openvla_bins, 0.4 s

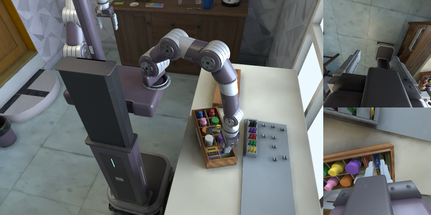R 301 191 1137, 6 69 72, 12 71 -69, 20. L -329 -499 1498, 7 69 72, 96 14 -23, 94. Base. Camera 1045, -7 -69 -72

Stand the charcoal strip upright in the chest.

135 97 109 128 132 132 53 128 128 128 128 128 128 255 128 128 128
